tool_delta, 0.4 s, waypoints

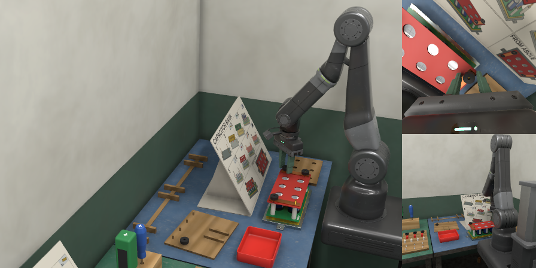R 319 888 1582, 0 100 0, -46 0 89, 35. Base. Camera 1766, 1 43 90, 100 -2 0

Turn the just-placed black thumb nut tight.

R500501500500500402500 B500500500
